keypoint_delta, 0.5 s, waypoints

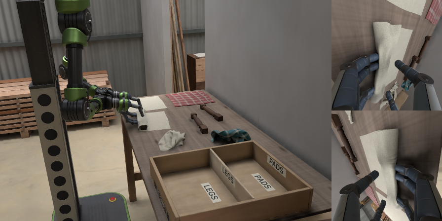R -182 638 1608, 66 73 18, -73 68 -5, 35, tips 0 -27 145, 12 26 146, -12 26 146. L -196 638 1721, 69 73 4, 71 -68 18, 35, tips 0 26 145, 12 -26 147, -12 -25 146. Base. Camera 685, -2 35 94, 100 4 0

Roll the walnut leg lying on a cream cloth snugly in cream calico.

R521461501488519495473515491t500500500i500499500m500500500 L521463504486518500471514500t500500501i500501500m500500500 B500499500
